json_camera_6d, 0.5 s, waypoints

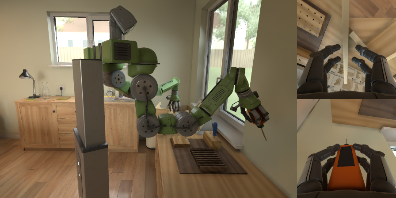R 524 101 825, 54 80 27, -17 -21 96, 29, tips 19 -22 145, 18 23 144, -18 26 146, -18 -25 146. L 233 103 1546, 1 98 21, -50 -17 85, 37, tips 18 30 147, 18 -23 147, -18 -23 147, -18 23 146. Base. Camera 1362, 1 -98 -20
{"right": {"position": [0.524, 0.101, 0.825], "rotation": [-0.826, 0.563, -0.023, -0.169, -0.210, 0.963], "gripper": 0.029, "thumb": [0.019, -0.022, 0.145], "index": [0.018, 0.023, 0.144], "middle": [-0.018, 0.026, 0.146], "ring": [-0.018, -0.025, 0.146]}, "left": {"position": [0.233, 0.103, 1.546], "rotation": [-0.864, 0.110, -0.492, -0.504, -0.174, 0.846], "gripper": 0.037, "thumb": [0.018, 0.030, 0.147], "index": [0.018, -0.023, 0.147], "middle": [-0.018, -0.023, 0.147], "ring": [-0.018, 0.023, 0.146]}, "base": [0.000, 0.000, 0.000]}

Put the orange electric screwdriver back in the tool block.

{"right": {"position": [0.524, 0.100, 0.825], "rotation": [-0.826, 0.563, -0.022, -0.169, -0.210, 0.963], "gripper": 0.014, "thumb": [0.018, 0.012, 0.127], "index": [0.020, -0.026, 0.108], "middle": [-0.016, -0.024, 0.117], "ring": [-0.016, 0.025, 0.115]}, "left": {"position": [0.233, 0.094, 1.544], "rotation": [-0.863, 0.107, -0.493, -0.505, -0.172, 0.846], "gripper": 0.030, "thumb": [0.018, 0.023, 0.146], "index": [0.018, -0.023, 0.147], "middle": [-0.018, -0.023, 0.147], "ring": [-0.018, 0.023, 0.146]}, "base": [0.000, 0.000, 0.000]}
